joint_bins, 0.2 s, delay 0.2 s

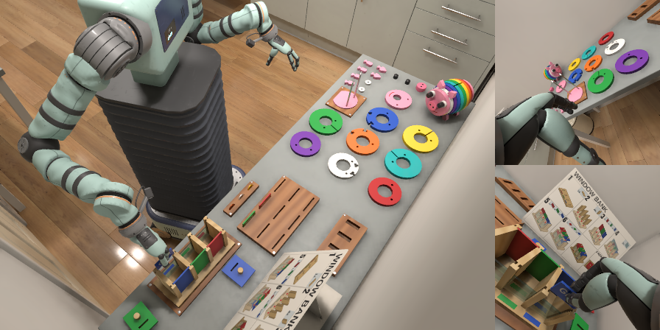R joints -37 36 35 121 59 -68 34, 219 -557 143, 5 -4 -100, 87 -48 6, 0, tips 12 31 104, 17 43 106, 4 45 106. L joints -8 6 -8 135 33 -106 41, 341 216 139, 0 0 -100, -100 0 0, 81, tips 13 10 103, 18 -89 104, 3 -90 105. Torso joints 340. Base. Camera 535 -814 1023, -18 54 -82, 96 28 -3

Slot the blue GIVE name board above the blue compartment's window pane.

128 128 127 127 128 129 127 0 128 128 128 128 128 128 128 128 128 128 128 128 128 128 128 128 255 128 128 128 128 128 128 128 128 128 128 128 128 128
